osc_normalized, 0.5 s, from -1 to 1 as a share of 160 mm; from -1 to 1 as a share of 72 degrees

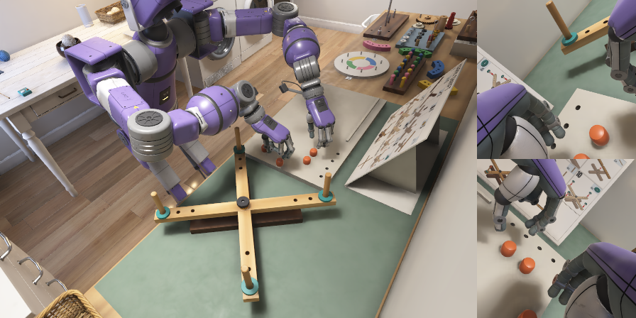R 501 35 85, 1 0 -100, 99 17 1, 38, tips 15 20 124, 24 73 125, 6 73 125, -10 40 66. L 576 152 82, 0 0 -100, -87 50 0, 38, tips 15 -20 124, 24 -73 125, 6 -73 125, -10 -40 66. Base. Camera 876 -542 736, -49 52 -70, 79 61 -10

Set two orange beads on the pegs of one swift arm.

[-0.002, 0.032, -0.054, -0.004, 0.003, 0.003, 0.21, 0.000, 0.000, 0.000, 0.000, 0.000, 0.000, 0.000, 0.000, 0.000, 0.000, 0.000, 0.000, -0.012, -0.016, -0.055, 0.000, 0.000, 0.000, 0.21, 0.000, 0.000, 0.000, 0.000, 0.000, 0.000, 0.000, 0.000, 0.000, 0.000, 0.000, 0.000, 0.000, 0.000, 0.000]
